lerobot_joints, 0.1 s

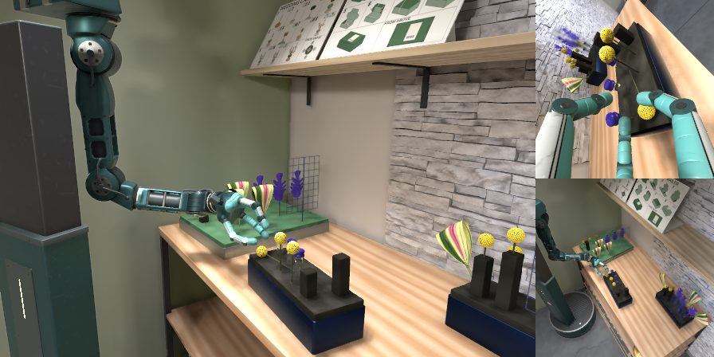R joints 51 -7 88 -117 -52 -66, 205 -430 150, -12 -90 -42, 6 42 -91, 38, tips 0 -28 152, 24 14 152, -22 13 152. Torso joints 826. Base. Camera -569 -897 489, 85 49 -21, 50 -86 1
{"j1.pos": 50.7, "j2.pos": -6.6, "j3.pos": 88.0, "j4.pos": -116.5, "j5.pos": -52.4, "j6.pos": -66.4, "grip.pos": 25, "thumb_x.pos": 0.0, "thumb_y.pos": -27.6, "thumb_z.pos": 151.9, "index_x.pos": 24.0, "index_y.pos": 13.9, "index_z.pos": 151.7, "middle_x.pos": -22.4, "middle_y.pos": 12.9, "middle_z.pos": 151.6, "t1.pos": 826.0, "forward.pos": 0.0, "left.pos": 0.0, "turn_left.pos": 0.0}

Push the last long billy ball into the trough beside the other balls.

{"j1.pos": 50.8, "j2.pos": -5.8, "j3.pos": 84.3, "j4.pos": -118.5, "j5.pos": -53.6, "j6.pos": -63.0, "grip.pos": 27, "thumb_x.pos": 0.0, "thumb_y.pos": -28.3, "thumb_z.pos": 152.3, "index_x.pos": 25.0, "index_y.pos": 14.9, "index_z.pos": 152.7, "middle_x.pos": -25.4, "middle_y.pos": 14.9, "middle_z.pos": 152.6, "t1.pos": 826.0, "forward.pos": -0.1, "left.pos": 0.0, "turn_left.pos": 0.0}
